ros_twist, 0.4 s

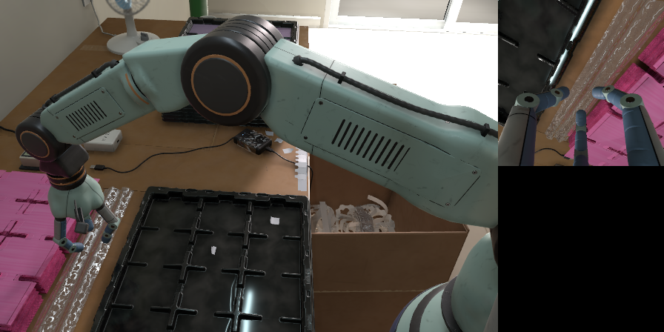R 547 348 807, 0 0 -100, 69 72 0, 41, tips 0 -29 147, 24 14 146, -24 14 146. Camera -56 435 1428, 60 -48 -64, -62 -78 0

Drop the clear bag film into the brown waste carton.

twist: {linear: {x: 0.000, y: 0.002, z: -0.022}, angular: {x: 0.00, y: 0.00, z: 0.00}}
gripper: {position: 0.041}
thumb: {thumb_x: 0.000, thumb_y: 0.000, thumb_z: 0.000}
index: {index_x: 0.000, index_y: 0.000, index_z: 0.000}
middle: {middle_x: 0.000, middle_y: 0.000, middle_z: 0.000}
